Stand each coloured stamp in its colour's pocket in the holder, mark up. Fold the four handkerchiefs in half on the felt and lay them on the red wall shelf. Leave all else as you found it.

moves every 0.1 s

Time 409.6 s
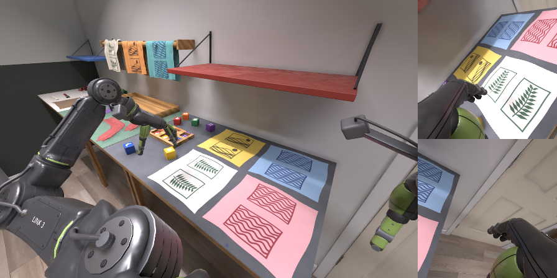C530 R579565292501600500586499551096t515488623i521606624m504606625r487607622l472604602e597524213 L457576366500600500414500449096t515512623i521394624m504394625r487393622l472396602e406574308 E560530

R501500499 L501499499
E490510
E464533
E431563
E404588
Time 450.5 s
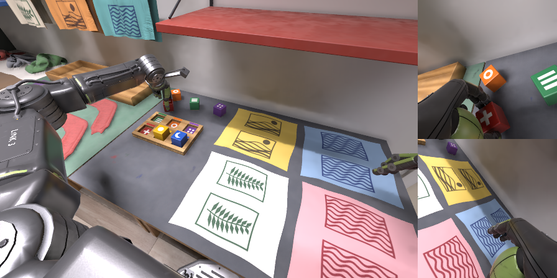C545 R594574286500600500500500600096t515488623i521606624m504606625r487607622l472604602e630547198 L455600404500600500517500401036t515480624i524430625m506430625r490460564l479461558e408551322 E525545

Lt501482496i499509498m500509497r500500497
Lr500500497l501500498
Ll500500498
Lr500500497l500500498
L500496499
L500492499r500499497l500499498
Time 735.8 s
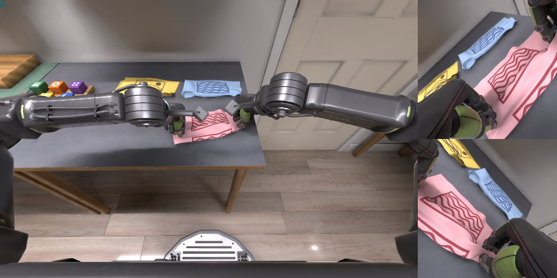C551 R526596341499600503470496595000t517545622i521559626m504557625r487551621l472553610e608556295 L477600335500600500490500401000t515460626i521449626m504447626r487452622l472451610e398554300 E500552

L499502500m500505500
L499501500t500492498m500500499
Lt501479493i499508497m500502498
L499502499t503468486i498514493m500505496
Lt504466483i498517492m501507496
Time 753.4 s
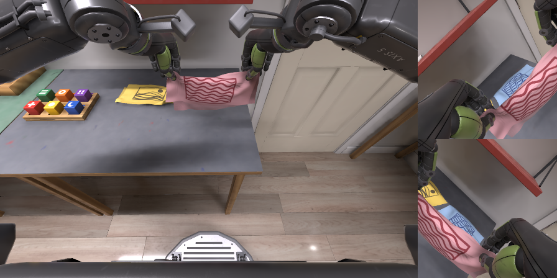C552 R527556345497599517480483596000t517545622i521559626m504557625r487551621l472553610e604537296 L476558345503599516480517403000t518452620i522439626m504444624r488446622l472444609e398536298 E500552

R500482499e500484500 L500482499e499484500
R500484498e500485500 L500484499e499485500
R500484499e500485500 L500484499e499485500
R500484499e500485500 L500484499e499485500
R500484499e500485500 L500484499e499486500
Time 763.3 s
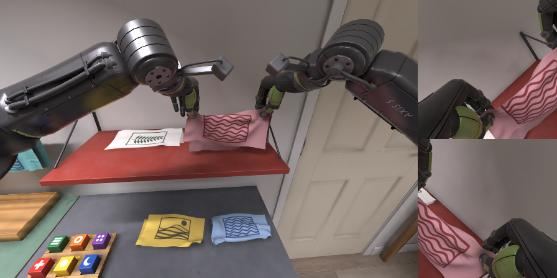C528 R538537358491594533474466590000t517546621i521560626m504557625r487551621l472553610e607541292 L488538355504594534487534407000t518452620i521438626m504444624r488447622l472445609e415531295 E496528

R499509514 L499509514
R498508514 L498508514
R498508514 L498508514
R497508514 L498508514
R497508513 L497508514
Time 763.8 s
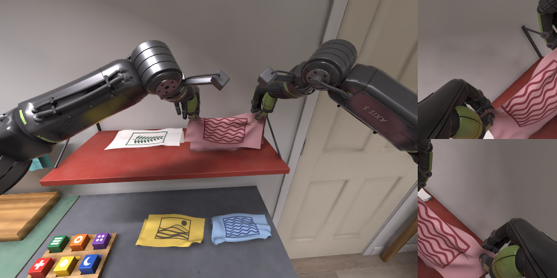C528 R538542368491594533474466590000t517546621i521560626m504557625r487551621l472553610e605544294 L488544364504594534487534407000t518452620i521438626m504444624r488447622l472445609e417535297 E496528

R497507513 L497507514
R497508513500500500500 L497507513e502503502
R496508513 L496508513500500500500
R495507513500500500500 L496507512
R495507513 L496508512499500500500
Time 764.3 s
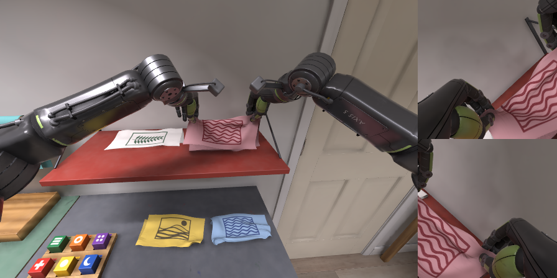C528 R536547376491594533474466590000t517546621i521560626m504557625r487551621l472553610e602546297 L486549372504594533487534407000t518452620i521438626m504444624r488447622l472445609e418538298 E496528

R496508512 L495508513
R495508512499500500500 L495508513
R495508512 L496508512
R496508511 L496508511500500500500
R497508511 L497508511
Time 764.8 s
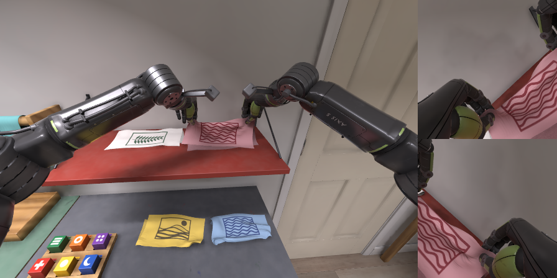C528 R535553383491595531474467591000t517545621i521560626m504557625r487551621l472553610e598548300 L484554380504595532487533406000t518452620i521438626m504444624r488447622l472445609e419541300 E496528

R497508511500500499500 L497508511499500500500
R497508511 L498508511
R497508511500500500500 L498508511
R498509510 L497509511500500500500
R498508509499500500500 L498508509
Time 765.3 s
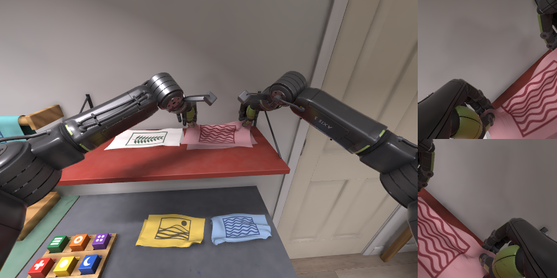C528 R534557389491595531474468591000t517545621i521560626m504557625r487551621l472553610e594550303 L483559386504595531487531406000t518452620i521438626m504444624r488447622l472445609e422544301 E496528

R498506508 L498506507500500500500
R498503505 L498503505
R499502502 L499502502
L499500500500500500500
hold
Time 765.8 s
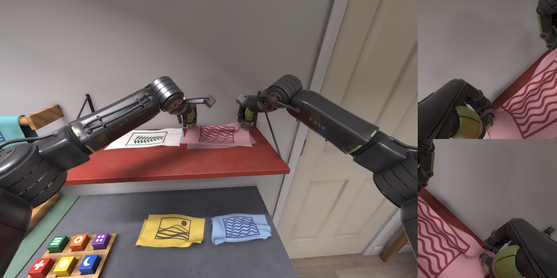C528 R533560392491595530474469591000t517545621i521560626m504557625r487551621l472553610e593551304 L483561389504595531487531406000t518452620i521438626m504444624r488447622l472445609e423545302 E496528

hold
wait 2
R499499499 L499500499
R499500500 L499501500
R498502501 L499502501499500500500
R498503502499501499500 L499502502
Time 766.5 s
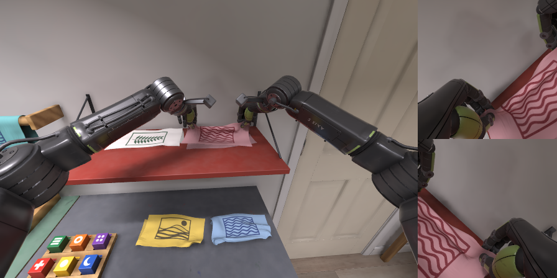C528 R533561393491595530474469592000t517545621i521560626m504557625r487551621l472553610e592551304 L483562390504595530487530406000t518452620i521438626m504444624r488447622l472445609e424546302 E496528

R499503502 L499503503
R499502502 L499503503
R499502501 L499503502
R499502501500501500500 L499502502499500500500
R499502502499501500500 L499502502
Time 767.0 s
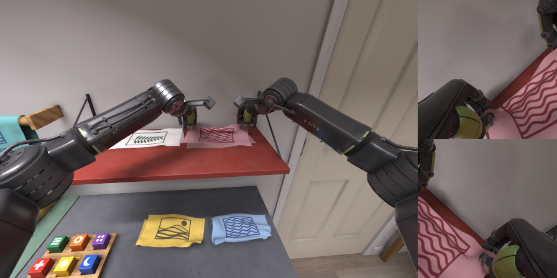C528 R533563395492595529475470592000t517545621i521560626m504557625r487551621l472553610e591551305 L483564392504596529486529405000t518452620i521438626m504444624r488447622l472445609e425547303 E496528

R499502502 L500502503
R498502502 L499503503
R499503502500501500500 L499503503499500500500
R499502502 L499502503
R499502502499501499500 L500502503
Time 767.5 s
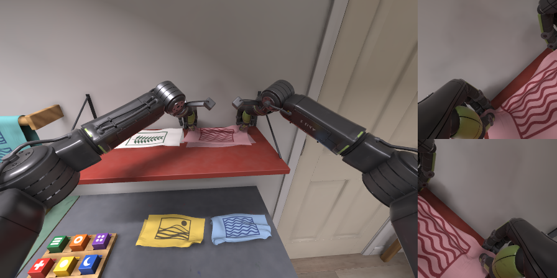C528 R533565397493596528476471593000t517545621i521560626m504557625r487551621l472553610e589552305 L483566395504596528486528405000t518452620i521438626m504444624r488447622l472445609e428547303 E496528

R499502501 L499502502
R499501500 L499502501499500500500
R499500500 L499501501
hold
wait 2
Rt501516492i499484493m500495497r500502501l500502500 Lt500487493i499516494m500503498r500497500l500498501
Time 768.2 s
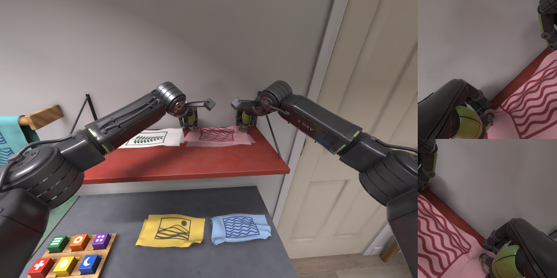C528 R533566398494596527476472593000t517545621i521560626m504557625r487551621l472553610e588552306 L483567396504596527486527405000t518452620i521438626m504444624r488447622l472445609e429548304 E496528

Rt499499499i499496497m500503499r500509501l500507500 Lt499504500i500505498m500495500r500492500l500491501
Rt498483502i499507499m500510500r500516501l500516500 Lt498520503i500495499m500488501r500485500l500487500
Rt498478503i499510499m500511500r501512500l500513500 Lt498524504i500492500m500487501r500488500l500490500
Rt498479503i500511501m500510501r501508499 Lt498522504i500490501r500491500l501492500
Rt499490502m500504501r500505499l501505499 Lt499510501l501495500
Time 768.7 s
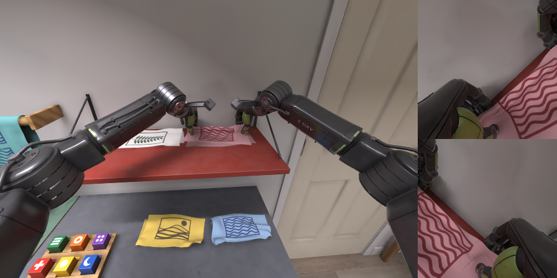C528 R533566398494596527476472593027t515526624i521568625m504568625r488566622l472568610e588552306 L483567396504596527486527405027t515474624i521432625m504431625r488432622l472432610e429548304 E496528

Rt500498500i500501500 Lt500502500i500499500m500499500
Rt500501500l500503500 Lr500499500
hold
hold
R499497498 L499497498
R499495498 L499495498
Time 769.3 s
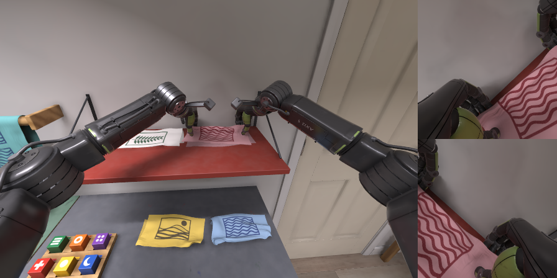C528 R533566398494596527476472593030t515524624i521569625m504569626r487570621l472572609e588552306 L483567396504596527486527405030t515476624i521431625m504430625r488430622l473428609e429548304 E496528

R499492498 L499491497
R499489497499501500500 L499489497
R499487496 L499487496e503491499
R499486495 L499486495
R500488492499500500500 L497487494499500500500
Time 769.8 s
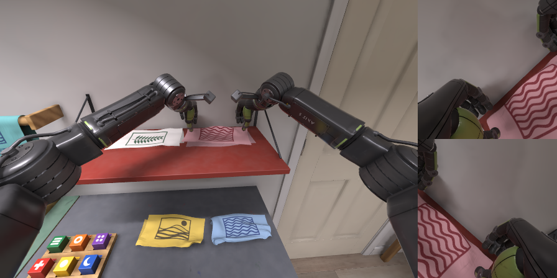C528 R533560397494596526477473594030t515524624i521569625m504569626r487570621l472572609e587549306 L483562395504596527486527405030t515476624i521431625m504430625r488430622l473428609e429544303 E496528

R499490489498500500500 L497489492498500500500
R499492487498501499500 L496491490498500501500
R498494485497501499500 L496493489498500501500
R498495485497501499500 L496495490497500500500
R498496487 L496495492497500500500
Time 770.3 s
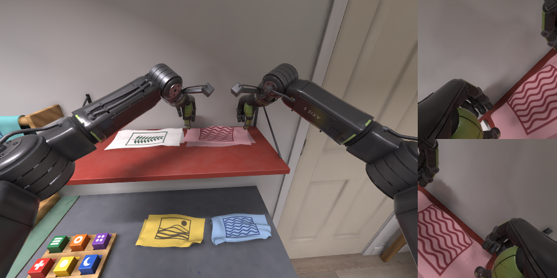C528 R533557391495597522478477595030t515524624i521569625m504569626r487570621l472572609e588546305 L481558391503597523486524404030t515476624i521431625m504430625r488430622l473428609e428542302 E496528

R499497491498500500500 L497496494
R499498494 L498497495
hold
hold
R500498499
hold
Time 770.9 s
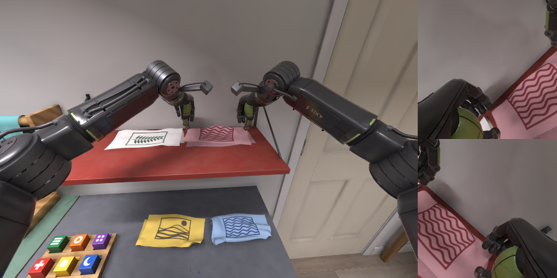C528 R533556388495598520478479595030t515524624i521569625m504569626r487570621l472572609e589546305 L480557389503598521486521403030t515476624i521431625m504430625r488430622l473428609e427541302 E496528

hold
hold
R499500496 L499500498
R500502494 L498502498
R502504491501501500500 L496505497
R502506488 L495507496
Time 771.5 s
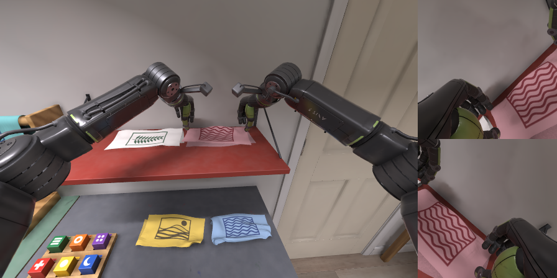C528 R533557386495598521479479595030t515524624i521569625m504569626r487570621l472572609e591547304 L480558388503598521486521403030t515476624i521431625m504430625r488430622l473428609e426542302 E496528

R502509486501501499500 L494509495
R502510487 L494511495
R501510489500501500500 L495512496
R500509492 L496510498
R500508496 L498508499
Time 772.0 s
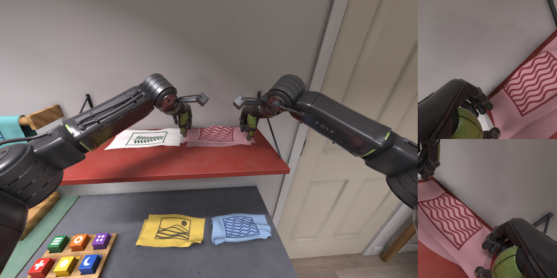C528 R534563380496598522480478596030t515524624i521569625m504569626r487570621l472572609e597550301 L478564387503598521486521403030t515476624i521431625m504430625r488430622l473428609e422546301 E496528

R500507498 L499507499
R499505498 L499504498
R499502498 L499502498
hold
hold
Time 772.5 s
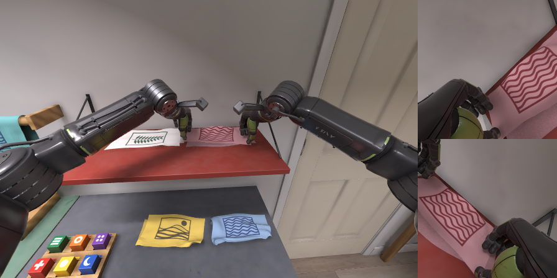C528 R534566380496598521480478596030t515524624i521569625m504569626r487570621l472572609e597551301 L478567387503598521486521403030t515476624i521431625m504430625r488430622l473428609e421547301 E496528

hold
R499499499501500500500 L500500498501500500500
R499500500 L500501498
R500501500 L499501499
R499501499 L500501499501500499500
hold
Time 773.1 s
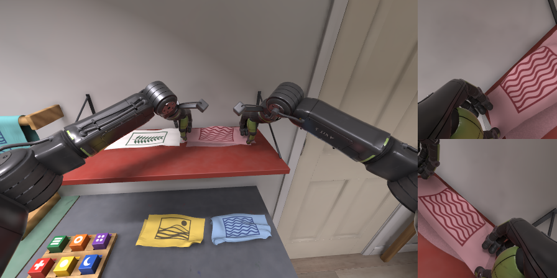C528 R534566381496597522480477595030t515524624i521569625m504569626r487570621l472572609e597551301 L478568387503597523486523404030t515476624i521431625m504430625r488430622l473428609e420548301 E496528

R499500499
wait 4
Lt500501501
Rt501499500
L499500499
Lt501501500
R499501499 L499501499
hold
hold
Rt501499501 Lt501502500
hold
hold
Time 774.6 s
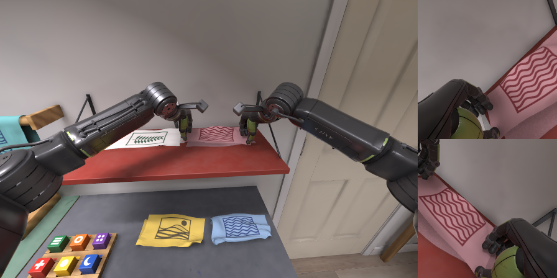C528 R534567381496597522480477595029t515525625i521569625m504569626r487570621l472572609e597552301 L478568388504597523486523404030t515475624i521431625m504430625r488430622l473428609e420548302 E496528

hold
R500501499 L500500498t501502501
R501500499t501498500 L501500496
R502500500 L501501494
R502500500 L501501494
R502500500 L501501494
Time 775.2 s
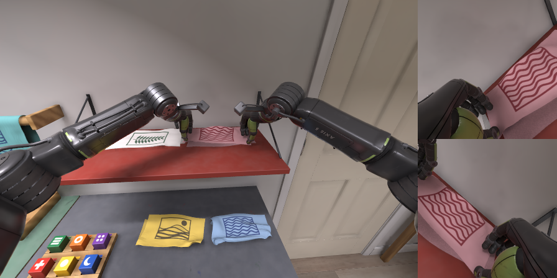C528 R535566381496597522480478595030t516524624i521569625m504569626r487570621l472572609e598552301 L479568386504597523486523404028t515474624i521431625m504430625r488430622l473428609e420548301 E496528

R503500499t499498500 L501501493t501504501
R503500499t498498500 L501501493t501505501
R503500500 L501501494
R503500500 L501502494
R503501500 L501502494t501506500
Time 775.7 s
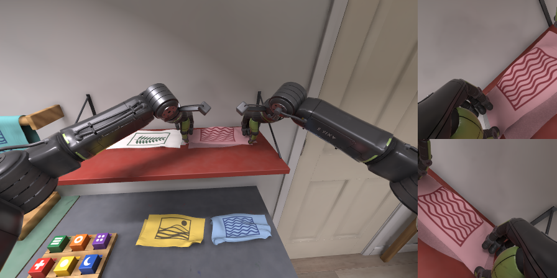C528 R536567381496597522480477595030t516524624i521569625m504569626r487570621l472572609e598552301 L480568383504597523486523404028t515474624i521431625m504430625r488430622l473428609e419548301 E496528

Rt498499501 L500502495
L500502497
hold
R501501500 Lt501505501
Rt498498500 Lt501505501
hold
R501500499
hold
Lt501505501
R500500499
Rt499498500
hold
Lt501505502
hold
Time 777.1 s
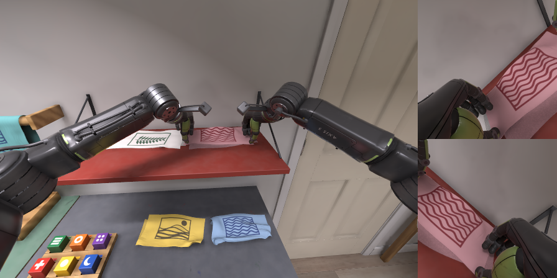C528 R537566381496597522480477595030t514525624i521569625m504569626r487570621l472572609e599552301 L480568382504597523486523404030t515476624i521431625m504430625r488430622l473428609e418548301 E496528

Rt500497500 L499499499
L499499499t501506501
L499497499
L498493498t500504500
L496489498t500502499
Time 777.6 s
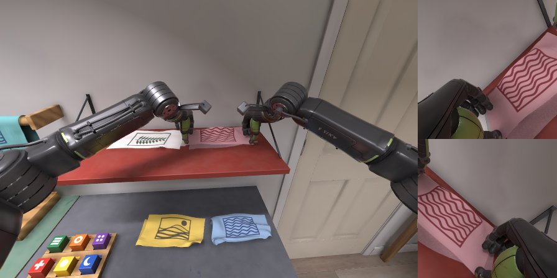C528 R537566381496597522480478595030t515524624i521569625m504569626r487570621l472572609e599552300 L480566382504597522486523404035t516480626i521431625m504430625r488430622l473428609e419548301 E496528

Rt500498500 L491487499499500500500t499497499
L484488500498500501500t499495499
L477491501497499501500
Rt500498501 L471494502496499501500
L466495502496500501500
